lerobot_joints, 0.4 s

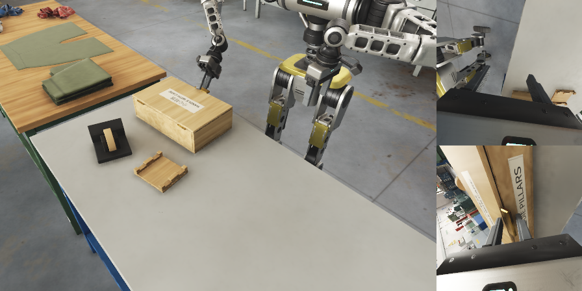R joints 40 85 -90 129 -19 -34 14, 377 -288 103, 76 20 -62, -64 0 -77, 28. L joints 88 57 -84 127 -86 89 -27, 341 181 244, -2 -9 -100, 99 -12 -1, 79. Torso joints 485. Base. Camera 1175 526 780, -56 -51 -66, -67 74 0
{"right_j1.pos": 39.8, "right_j2.pos": 84.8, "right_j3.pos": -90.2, "right_j4.pos": 129.3, "right_j5.pos": -19.2, "right_j6.pos": -34.4, "right_j7.pos": 13.9, "right_grip.pos": 26, "left_j1.pos": 87.7, "left_j2.pos": 57.4, "left_j3.pos": -84.5, "left_j4.pos": 127.4, "left_j5.pos": -86.1, "left_j6.pos": 89.1, "left_j7.pos": -26.6, "left_grip.pos": 71, "t1.pos": 484.8, "forward.pos": 0.0, "left.pos": 0.0, "turn_left.pos": 0.0}

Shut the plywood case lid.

{"right_j1.pos": 39.9, "right_j2.pos": 85.0, "right_j3.pos": -90.3, "right_j4.pos": 129.6, "right_j5.pos": -18.2, "right_j6.pos": -34.5, "right_j7.pos": 12.9, "right_grip.pos": 34, "left_j1.pos": 87.7, "left_j2.pos": 57.4, "left_j3.pos": -84.5, "left_j4.pos": 127.4, "left_j5.pos": -86.1, "left_j6.pos": 89.1, "left_j7.pos": -26.6, "left_grip.pos": 71, "t1.pos": 484.8, "forward.pos": -0.2, "left.pos": 0.0, "turn_left.pos": 0.0}
